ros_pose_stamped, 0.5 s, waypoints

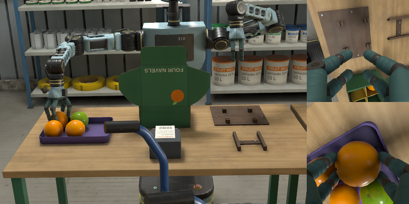R 511 -523 64, 23 0 -97, -85 49 -20, 60, tips 19 -38 130, 19 39 131, -19 38 131, -19 -38 131. L 376 274 271, 24 4 -97, 96 -15 23, 16, tips 19 16 131, 19 -16 131, -19 -16 131, -19 16 131. Base. Camera 2220 -49 792, -93 -3 -36, -2 100 -3
right_pose: {position: {x: 0.5114, y: -0.5230, z: 0.0637}, orientation: {x: -0.503, y: 0.857, z: -0.056, w: 0.099}}
right_gripper: {position: 0.0604}
right_thumb: {thumb_x: 0.0190, thumb_y: -0.0379, thumb_z: 0.1302}
right_index: {index_x: 0.0186, index_y: 0.0387, index_z: 0.1312}
right_middle: {middle_x: -0.0186, middle_y: 0.0380, middle_z: 0.1312}
right_ring: {ring_x: -0.0186, ring_y: -0.0377, ring_z: 0.1309}
left_pose: {position: {x: 0.3755, y: 0.2737, z: 0.2713}, orientation: {x: 0.752, y: 0.648, z: 0.104, w: 0.065}}
left_gripper: {position: 0.0161}
left_thumb: {thumb_x: 0.0186, thumb_y: 0.0162, thumb_z: 0.1313}
left_index: {index_x: 0.0186, index_y: -0.0161, index_z: 0.1313}
left_middle: {middle_x: -0.0186, middle_y: -0.0160, middle_z: 0.1310}
left_ring: {ring_x: -0.0186, ring_y: 0.0162, ring_z: 0.1308}
base: {forward: 0.0000, left: 0.0000, turn_left: 0.000}

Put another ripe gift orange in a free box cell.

right_pose: {position: {x: 0.5072, y: -0.5082, z: 0.1569}, orientation: {x: -0.484, y: 0.868, z: -0.058, w: 0.098}}
right_gripper: {position: 0.0454}
right_thumb: {thumb_x: 0.0188, thumb_y: -0.0261, thumb_z: 0.1288}
right_index: {index_x: 0.0186, index_y: 0.0188, index_z: 0.1283}
right_middle: {middle_x: -0.0186, middle_y: 0.0183, middle_z: 0.1282}
right_ring: {ring_x: -0.0186, ring_y: -0.0189, ring_z: 0.1280}
left_pose: {position: {x: 0.3755, y: 0.2740, z: 0.2713}, orientation: {x: 0.752, y: 0.648, z: 0.103, w: 0.066}}
left_gripper: {position: 0.0164}
left_index: {index_x: 0.0186, index_y: -0.0158, index_z: 0.1312}
left_middle: {middle_x: -0.0186, middle_y: -0.0160, middle_z: 0.1309}
left_ring: {ring_x: -0.0186, ring_y: 0.0169, ring_z: 0.1309}
base: {forward: 0.0000, left: 0.0001, turn_left: 0.000}
